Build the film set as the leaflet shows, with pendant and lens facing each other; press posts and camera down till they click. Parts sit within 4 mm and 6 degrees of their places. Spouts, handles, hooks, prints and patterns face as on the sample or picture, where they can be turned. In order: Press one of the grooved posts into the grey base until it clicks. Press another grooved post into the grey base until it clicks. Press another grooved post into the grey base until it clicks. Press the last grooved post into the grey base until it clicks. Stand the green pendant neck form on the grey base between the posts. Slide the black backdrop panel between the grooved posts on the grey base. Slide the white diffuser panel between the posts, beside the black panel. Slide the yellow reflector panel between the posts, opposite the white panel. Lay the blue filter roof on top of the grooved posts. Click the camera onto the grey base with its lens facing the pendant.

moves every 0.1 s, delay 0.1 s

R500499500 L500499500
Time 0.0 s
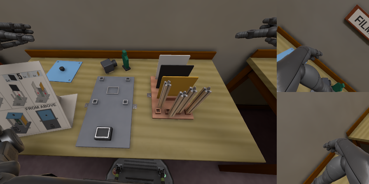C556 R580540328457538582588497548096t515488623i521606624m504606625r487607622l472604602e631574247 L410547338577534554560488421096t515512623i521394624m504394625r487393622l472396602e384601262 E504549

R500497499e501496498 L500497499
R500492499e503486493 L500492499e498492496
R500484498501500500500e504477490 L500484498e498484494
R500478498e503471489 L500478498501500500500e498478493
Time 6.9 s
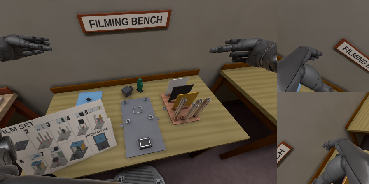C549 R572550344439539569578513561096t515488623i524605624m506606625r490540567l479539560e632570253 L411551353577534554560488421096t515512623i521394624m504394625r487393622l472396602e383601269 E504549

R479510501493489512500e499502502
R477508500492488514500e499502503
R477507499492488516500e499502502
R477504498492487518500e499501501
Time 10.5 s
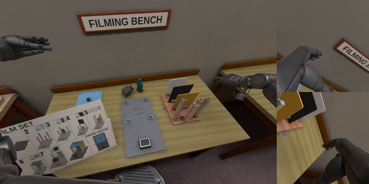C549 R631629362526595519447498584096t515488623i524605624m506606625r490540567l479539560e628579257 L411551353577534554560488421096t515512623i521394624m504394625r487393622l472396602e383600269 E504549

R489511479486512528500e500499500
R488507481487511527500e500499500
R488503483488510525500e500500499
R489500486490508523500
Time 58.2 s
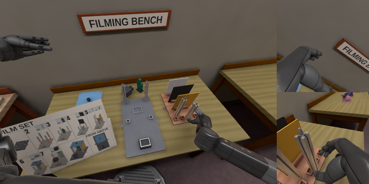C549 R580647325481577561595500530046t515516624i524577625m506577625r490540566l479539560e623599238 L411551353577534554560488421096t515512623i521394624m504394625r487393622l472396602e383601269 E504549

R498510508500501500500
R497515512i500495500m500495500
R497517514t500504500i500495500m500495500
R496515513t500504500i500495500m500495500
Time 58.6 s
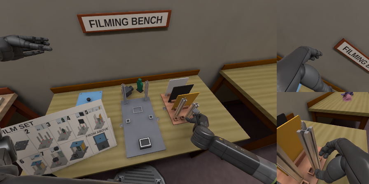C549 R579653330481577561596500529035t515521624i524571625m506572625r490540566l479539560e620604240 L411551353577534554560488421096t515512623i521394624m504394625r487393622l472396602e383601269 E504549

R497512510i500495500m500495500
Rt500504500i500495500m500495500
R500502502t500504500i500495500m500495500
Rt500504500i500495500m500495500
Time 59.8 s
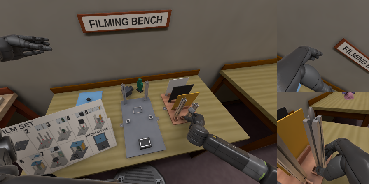C549 R578656332481577561596500529017t515529624i524561625m506561625r490540564l479539558e617606241 L411551353577534554560488421096t515512623i521394624m504394625r487393622l472396602e383601269 E504549

Rr500500497l501501497
R500494500
R500488500r500500497l500500498
R501480500e506492503
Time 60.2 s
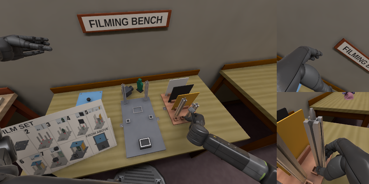C549 R578655332481577561596500529016t515529624i524560625m507560625r490540561l479540555e618606241 L411551353577534554560488421096t515512623i521394624m504394625r487393622l472396602e383601269 E504549

R501475500r500500497l500500498e507490504
R501477500e506491504
R500484500
R500491500i499494498r499501498l500501499
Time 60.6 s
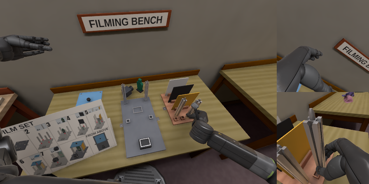C549 R578646332481577561596500529016t515529624i524560625m507560625r491540558l479540553e620602243 L411551353577534554560488421096t515512623i521394624m504394625r487393622l472396602e383601269 E504549

hold
hold
Rt502513496m499494497r500502499l500501499
hold
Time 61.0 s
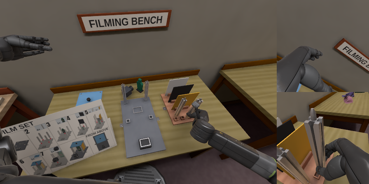C549 R578645332481577561596500529016t515529624i524560625m506560625r490541557l478541552e620602243 L411551353577534554560488421096t515512623i521394624m504394625r487393622l472396602e383601269 E504549

R500498500500496500500
R498496499500492500500
R491495496500487500500
R483496493500483500500
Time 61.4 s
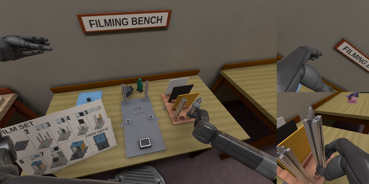C549 R577644332477577560593500536016t515529624i524560625m506560625r490543556l478542551e622600242 L411551353577534554560488421096t515512623i521394624m504394625r487393622l472396602e383601269 E504549

R474499491499481500500
R465500490499481500500
R457502489500481501500e497504503
R452502490500480501500e493508507
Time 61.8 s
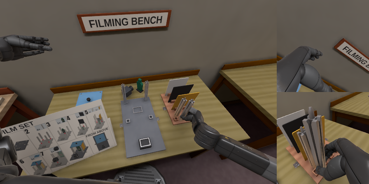C549 R561644327460577550578500563016t515529624i524560625m506560625r490543556l478542551e623598241 L411551353577534554560488421096t515512623i521394624m504394625r487393622l472396602e383601269 E504549

R449502492500480500500e488514510
R447502496500481500500e484518515
R445502500500481500500e482518520
R445502504499480500500e480516524
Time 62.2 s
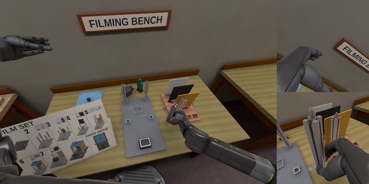C549 R539645325448577536557500582016t515529624i524560625m506560625r490543556l478542551e617605247 L411551353577534554560488421096t515512623i521394624m504394625r487393622l472396602e383601269 E504549

R446501507499480500500e478514527
R447501509500481500500e477512530
R447500510500481500500e476509534
R447499510500480500500e474506536
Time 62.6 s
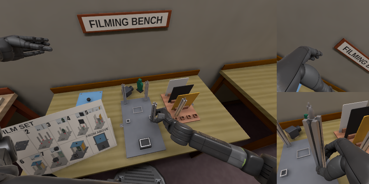C549 R515647328440578520532500595016t515529624i524560625m506560625r490543556l478542551e607611260 L411551353577534554560488421096t515512623i521394624m504394625r487393622l472396602e383601269 E504549

R447499510500480500500e473503536
R448499509500481500500e472499536
R452500508500481500500e473495535
R458501507500481500500e476491532
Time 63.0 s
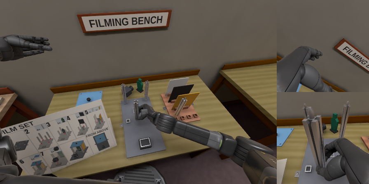C549 R495646331438578504507500600016t515529624i524560625m506560625r490543556l478542551e599611271 L411551353577534554560488421096t515512623i521394624m504394625r487393622l472396602e383601269 E504549

R470503506499483500500e483489527
R481505504499486501500e490488520
R493508501500492501500
R499508500
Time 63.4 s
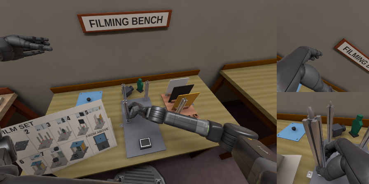C550 R484649332438578489484501599016t515529624i524560625m506560625r490543556l478542551e591607282 L412551353577534554560488421096t515512623i521394624m504394625r487393622l472396602e384601268 E504549

R502505499500499500500
R501501499
hold
hold
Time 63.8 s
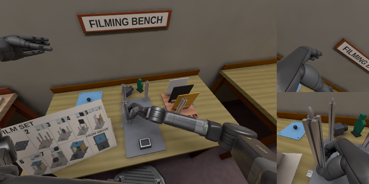C549 R483651332438578488483501598016t515529624i524560625m506560625r490543556l478542551e590607283 L412551353577534554560488421096t515512623i521394624m504394625r487393622l472396602e384601268 E504549

hold
R502501498501499502500
R502502497502498503500
R502504497502498502500
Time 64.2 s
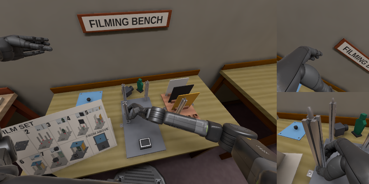C549 R484652332437577488481499598016t515529624i524560625m506560625r490543556l478542551e591607282 L412551353577534554560488421096t515512623i521394624m504394625r487393622l472396602e384601268 E504549

R501503499
R501504500
R501504500
R501504499
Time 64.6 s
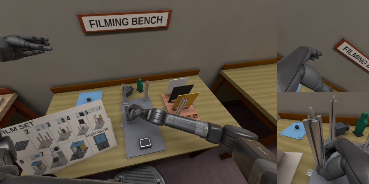C549 R484654332437577489480498598016t515529624i524560625m506560625r490543556l478542551e591608281 L412551353577534554560488421096t515512623i521394624m504394625r487393622l472396602e384601268 E504549

R501503499
R501503499
R501503499
hold
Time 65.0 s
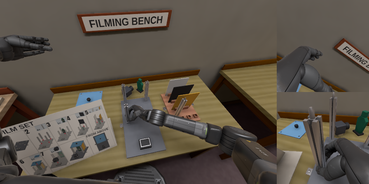C549 R484656332437577489480498598016t515529624i524560625m506560625r490543556l478542551e591609281 L412551353577534554560488421096t515512623i521394624m504394625r487393622l472396602e384601268 E504549

hold
R501499500
hold
Rt501515496i499492498m500494498
R501502499t502525491i498487495m500489495r500500501l500500501
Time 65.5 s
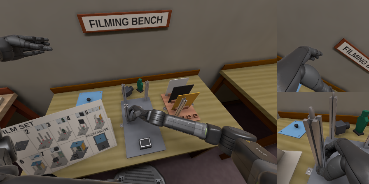C549 R484656332437577489480498598016t516529624i524560625m506560625r490543556l478542551e590609281 L412551353577534554560488421096t515512623i521394624m504394625r487393622l472396602e384601268 E504549

R501504499t503531487i497484493m499486493
R501506499t503531487r500501500
R501508500t503531487i497483493m499485493l500500499
R502510499
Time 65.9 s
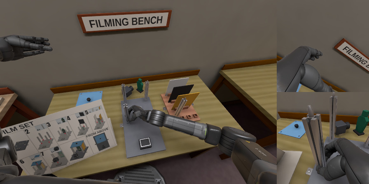C549 R483656332436576489480498598014t516531624i524561625m505560625r490543557l478542552e590610281 L412551353577534554560488421096t515512623i521394624m504394625r487393622l472396602e384601269 E504549

R502512499499500499500m500486494
R501513499
R501515499
R501517498
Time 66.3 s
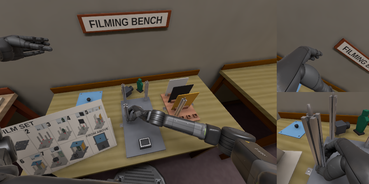C549 R483657333436576489480497598014t517530624i525560625m506559624r490543556l478542551e590610281 L411551353577534554560488421096t515512623i521394624m504394625r487393622l472396602e383601269 E504549

R500499500499500499500
R501499500
hold
Ri496485494m500487493
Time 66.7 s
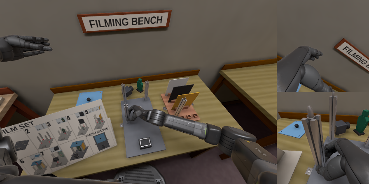C549 R483656332436576488480498598014t516529624i525559625m506558625r490543556l478542551e590609281 L411551353577534554560488421096t515512623i521394624m504394625r487393622l472396602e384601269 E504549

hold
hold
R500499499500500499500
R501498498t503532486
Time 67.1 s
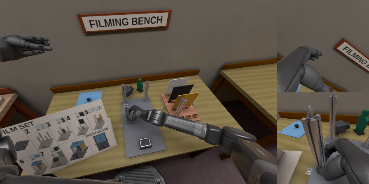C549 R483657332436576488480498598014t516530624i524559625m507559624r490543556l478542551e590609281 L411551353577534554560488421096t515512623i521394624m504394625r487393622l472396602e383601269 E504549

hold
R501498499
hold
hold
R500499499t502517495i499492498m499492497
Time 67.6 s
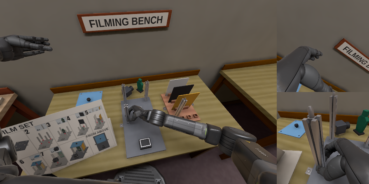C549 R484656332437576488480498598015t516530624i524560625m507559625r490543556l478542551e590609280 L412551353577534554560488421096t515512623i521394624m504394625r487393622l472396602e384601268 E504549

R500499500t501500500i500499500m500499500
Rt500499500i500501500m500501500
Rt500499500i500502500m500502500
R501500499t500499500i500503500m500503500
R502498499t500498500i500503500m500503500
R507492501t500493500i500509500m500510500r500498503l501499503
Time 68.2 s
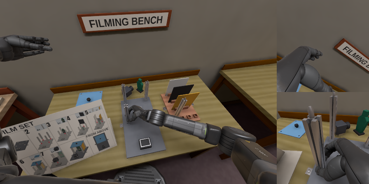C549 R484656332437576488480498598021t516527624i524563625m507562625r490543556l478542551e590609280 L411551353577534554560488421096t515512623i521394624m504394625r487393622l472396602e384601268 E504549

R513486502500501500500t499488500i500513500m500514500r500499503
R516484501500505500500t499491500i500512500m499513500r500498506l501498506
R516485499500510500500l500499504
R520487497500514500500r500500504
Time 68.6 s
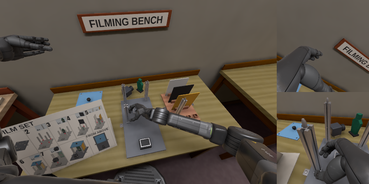C550 R488651332436577491484498599044t515517624i524575626m507576625r490542561l479540555e594608280 L412551353577534554560488421096t515512623i521394624m504394625r487393622l472396602e384601268 E504549

R525488496500517500500r500500502l500500502e511510477
R531491493500519500500r500500502e513509474
R535493491500519500500l500500502
R539497489500519500500r500500502
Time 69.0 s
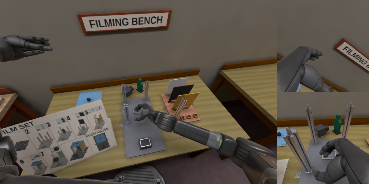C549 R501647331436577509513499599046t515516624i524577625m506577625r490541564l478540558e600613267 L412551353577534554560488421096t515512623i521394624m504394625r487393622l472396602e384601269 E504549

R542499487500519500500r500499501
R546500486500519500500r500499501l501500501e521499466
R549500487500518500500r500499501l501499501
R552498488500518500500
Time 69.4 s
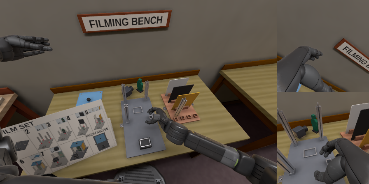C549 R518646327441577525536498593046t515516624i524577625m506577625r490540566l478540559e606614256 L411551353577534554560488421096t515512623i521394624m504394625r487393622l472396602e384601269 E504549

R551497490499518501500
R551495493499519501500e520486477
R550493495500519500500e519484482
R548492499500519499500e515486485
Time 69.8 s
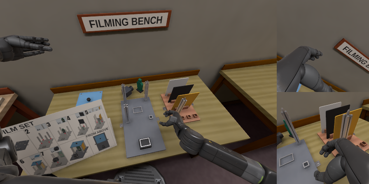C549 R539645324448576539560500580046t515516624i524577625m506577625r490540566l479539560e615609244 L411551353577534554560488421096t515512623i521394624m504394625r487393622l472396602e383601269 E504549

R543493502500518500500e510489489
R538496505500519500500e505495494
R534498508499519500500
R527500511499519500500
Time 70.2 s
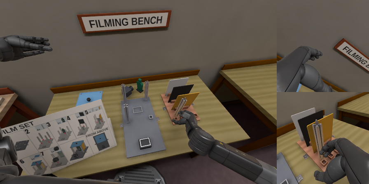C549 R557642325461576551579499561046t515516624i524577625m506577625r490540566l479539560e620604239 L411551353577534554560488421096t515512623i521394624m504394625r487393622l472396602e383601269 E504549

R522503513500519500500
R515507514500519500500
R509509515500518500500
R503509512500514500500
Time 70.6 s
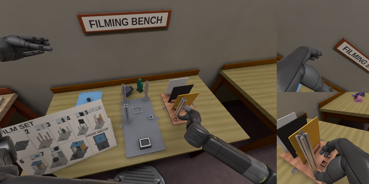C549 R566644330476576560593500537046t515516624i524577625m506577625r490540566l479539560e615609241 L411551353577534554560488421096t515512623i521394624m504394625r487393622l472396602e383601269 E504549

R500508509500510500500
R499505505
hold
hold
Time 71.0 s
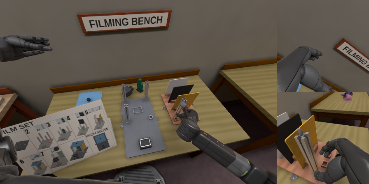C549 R566647334483577562597500526046t515516624i524577625m506577625r490540566l479539560e608616244 L411551353577534554560488421096t515512623i521394624m504394625r487393622l472396602e383601269 E504549

R501500499500500500500
R501500500t500503500i500497500m500498500
R500505504t500505500i500495500m500495500e499500504
R498510508t500505500i500495500e496502507
R497514511t500505500i500495500m500495500
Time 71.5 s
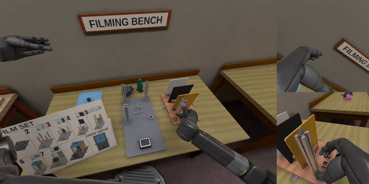C549 R566649335483576562597500526038t515520624i524573625m506573625r490540566l479539560e607616246 L411551353577534554560488421096t515512623i521394624m504394625r487393622l472396602e383601269 E504549

R497516513t500504500i500495500m500495500
R498515513t500504500i500495500m500495500
R498512510t500504500i500495500m500495500
R500506505t500504500i500495500m500495500
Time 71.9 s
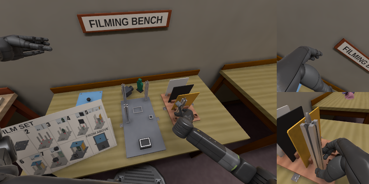C549 R565656340483577562597500526028t515524624i524567626m506568625r490540566l479539560e603618248 L411551353577534554560488421096t515512623i521394624m504394625r487393622l472396602e383601269 E504549

Rt500504500i500494500m500495500
R501500500t500504500i500494500m500495500
Rt500505500i500494500m500495500
Rt500505500i500494500m500495500
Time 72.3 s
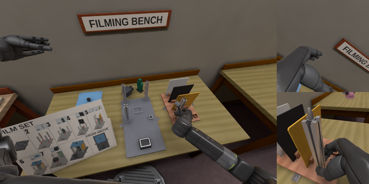C549 R565656341483577562597500526019t515528625i524561626m506562625r490540566l479539560e603618248 L411551353577534554560488421096t515512623i521394624m504394625r487393622l472396602e383601269 E504549

Rt500501500i500498500m500499500
Rt500506498i499497498m500499499r500500499l500500499
Rt500511497i499495498m500497498r500500497l500500498
Rt501514496i498493498m499495498l501500497
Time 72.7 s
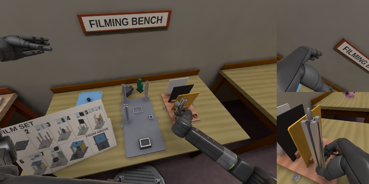C549 R565656341483577562597500526017t515529624i524560626m507561625r490540565l479539559e603618248 L411551353577534554560488421096t515512623i521394624m504394625r487393622l472396602e383601269 E504549

Ri499493498r500500497
Ri498492498m499494498r500500497l501501497
R501499500r500500497
R501494500r500500497l500500498
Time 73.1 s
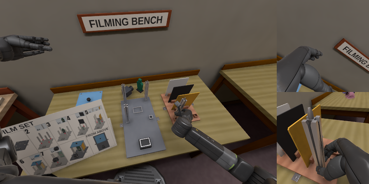C549 R565656341483577562597500526016t515529624i524560626m506560625r491540561l479540555e603618248 L411551353577534554560488421096t515512623i521394624m504394625r487393622l472396602e383601269 E504549

R501488500i499492497r500500497l500500498
R501480500
R501475500r500501497l500501498e504494507
R500477500
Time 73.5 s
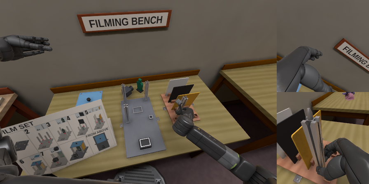C549 R565649340483577562597500526016t515529624i524559626m506560625r491540559l479540553e604617249 L411551353577534554560488421096t515512623i521394624m504394625r487393622l472396602e383601269 E504549

R500483500
R501492500r499501499l500501499
R501496500
hold
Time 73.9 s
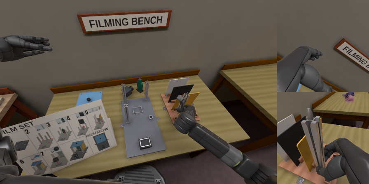C549 R565645341483577562597500526016t515529624i524559626m506560625r490541557l479541552e605616250 L411551353577534554560488421096t515512623i521394624m504394625r487393622l472396602e383601269 E504549

Rr500501499l500501499
R500499500
R494497500500501500500
R485495499500503500500
R469496498500503500500
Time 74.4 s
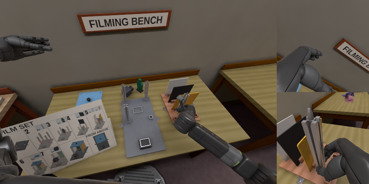C549 R563644341484577562597500525016t515529624i524559626m506560625r490542556l478542551e602618252 L411551353577534554560488421096t515512623i521394624m504394625r487393622l472396602e383601269 E504549

R456500496500503500500e463517518
R449503496500504500500e456517519
R448505497500504500500e453516518
R447506496500503500500e447517510
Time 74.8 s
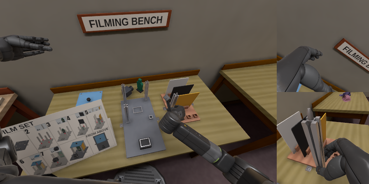C549 R548644339487577563598500520016t515529624i524559626m506560625r490542556l478542551e590624257 L411551353577534554560488421096t515512623i521394624m504394625r487393622l472396602e383601269 E504549

R449506496500502500500e445516503
R458506496500502500500e454510501
R468508496500502501500e466505502
R483510498500502501500e482502501
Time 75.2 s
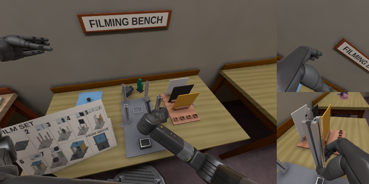C549 R527647338490577563599500516016t515529624i524559626m506560625r490542556l478542551e569630260 L412551353577534554560488421096t515512623i521394624m504394625r487393622l472396602e384601269 E504549

R495510499
R501507500
hold
hold
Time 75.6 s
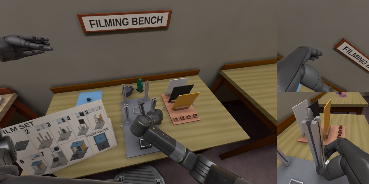C549 R522651338490577563599500515016t515529624i524559626m506560625r490542556l478542551e564630260 L412551353577534554560488421096t515512623i521394624m504394625r487393622l472396602e384601269 E504549

hold
hold
hold
R502498500
